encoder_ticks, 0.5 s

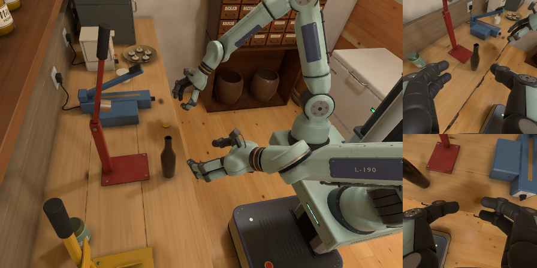R joints 23 12 -6 119 33 19 8, 584 -437 167, 58 14 -80, 17 -98 -4, 41, tips 0 -33 158, 15 30 159, -15 30 159. L joints 5 13 26 122 35 12 15, 579 -13 316, 49 -63 -60, -77 -64 5, 89, tips 0 57 177, 15 -55 178, -15 -55 178. Torso joints 498. Camera 756 436 909, -22 -65 -72, -97 23 9
2310,2181,1975,3403,2421,2265,2134,41,0,-33,158,15,30,159,-15,30,159,2107,2200,2347,3440,2444,2190,2224,89,0,57,177,15,-55,178,-15,-55,178,498

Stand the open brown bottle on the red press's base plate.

2120,2262,1809,3381,2217,2178,2490,42,0,-33,158,15,31,159,-15,31,159,1822,2275,2112,3401,2206,2129,2570,90,0,56,177,15,-56,178,-15,-56,178,497
